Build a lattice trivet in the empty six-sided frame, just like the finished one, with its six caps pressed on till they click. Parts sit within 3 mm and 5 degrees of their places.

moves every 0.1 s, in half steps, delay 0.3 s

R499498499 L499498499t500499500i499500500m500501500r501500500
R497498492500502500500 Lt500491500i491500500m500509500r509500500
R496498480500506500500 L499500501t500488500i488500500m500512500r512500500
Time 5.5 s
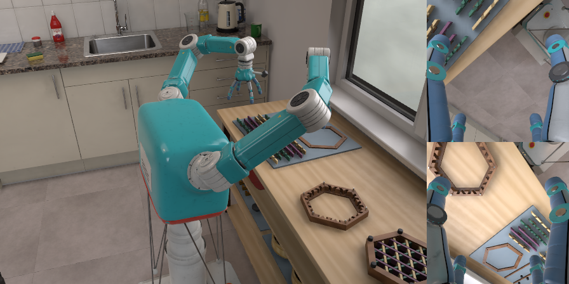C530 R582655557501600500466500594126t500427623i572500623m500572623r428500623e561616489 L529670640499600500534501406126t500573623i573500623m500427623r427500623e473628683

R494496459500512500500 L497504503t500489500i489500500m500511500r511500500
R490496437500520500500 L497508506t500492500i489500500m500511500r511500500
R487496410500528500500 L496512507t500494500i489500500m500511500r511500500
R483496390500532500500e476498395 L498514509t500495500i489500500m500511500r511500500
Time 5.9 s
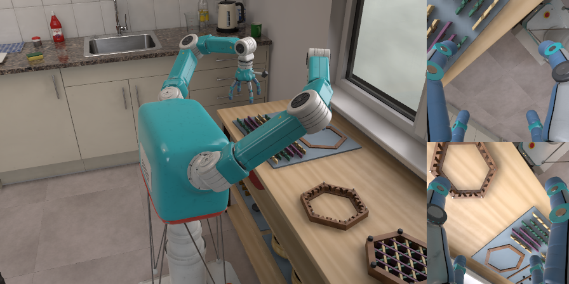C530 R582655553500600500471500596126t500427623i572500623m500572623r428500623e561615485 L529670641499600500534501406109t500561623i561500623m500439624r439500623e473629683

R482496379500536500500e466500388 L496516510t500495500i489500500m500511500r511500500
R482496379500538500500e463512391 L496516510t500494500i489500500m500511500r511500500
R482496379499538501500e459520396 L498518511t500492500i489500500m500511500r511500500
R485496376499538501500e452526400 L498518511t500491500i488500500m500512500r512500500
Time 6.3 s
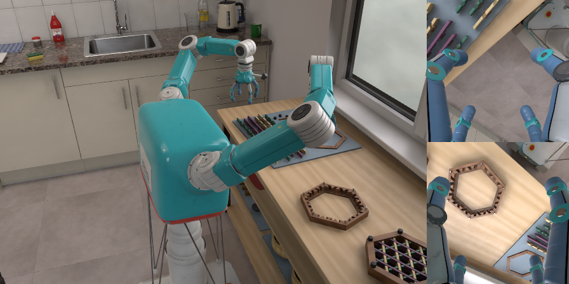C530 R579655530501600500494500600126t500427623i572500623m500572623r428500623e556615463 L529674643499600500533501406089t500554624i549500623m500451624r451500623e471630685

R484496378499536501500e448532405 L496518510t500491500i488500500m500512500r512500500
R481496378499536501500e446538411 L496518510t500491500i488500500m500513500r512500500
R482496379499538501500 L498516511t500488500i487500500m500513500r513500500
R485496379500538500500 L498516511t500488500i487500500m500512500r513500500
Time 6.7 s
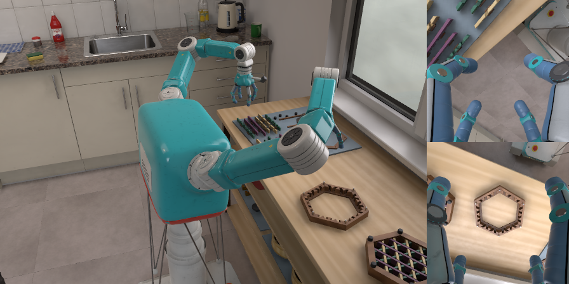C530 R575654500500600500526500597126t500427623i572500623m500572623r428500623e546621441 L529679646499600500533501406063t500543624i534500624m500466624r466500624e470632686

R486496390499534499500 L499516510t500487499i494500499m500506499r506500499
R487496407497528500500 L499512507t500487499i495500499m500505499r505500499
R490496434499520501500 L497508506t500495498i492500497m500508497r508500497
R495496463500512500500e477508487 L499504504t500489495i479500490m500521490r521500490
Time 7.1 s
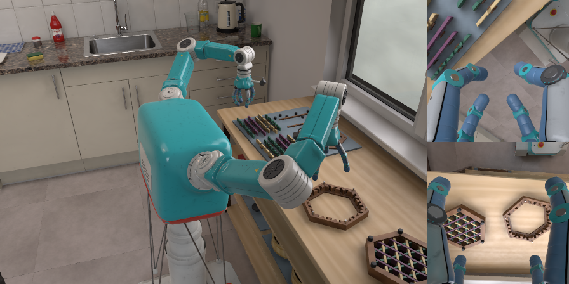C530 R572654478501600501548499588126t500427623i572500623m500572623r428500623e534631424 L529682648499600500533501406039t500530623i522500624m500477624r478500624e468634687

R496496480499506499500e484500494 Lt500498500i498500500m500502500r502500500
R498496485499504499500e486498495 L499500501t500490496i489500494m500511494r511500494
R497498489 Lt500501503i510500505m500490505r490500505
Lt500497499i496500498m500504498r504500498
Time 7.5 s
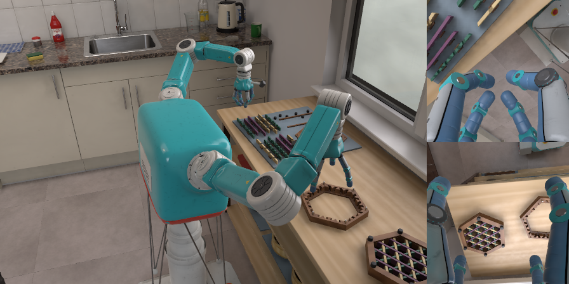C530 R571654468500600500557500582126t500427623i572500623m500572623r428500623e528635420 L529684649499600500533501406017t500519621i511500619m500489619r489500619e468635687

Lt500504504i510500505m500490505r490500505
R500498500 Lt500502502i507500503m500493503r493500503
hold
Lt500501500
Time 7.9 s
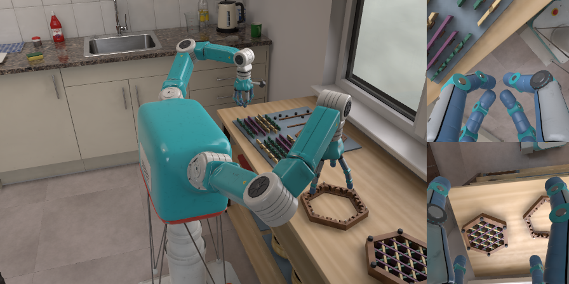C530 R571654467500600500558500582126t500427623i572500623m500572623r428500623e527635420 L528684649499600500533501406018t500518622i514500621m500486621r486500621e468635687

hold
R499496501 L497494500
hold
hold
hold
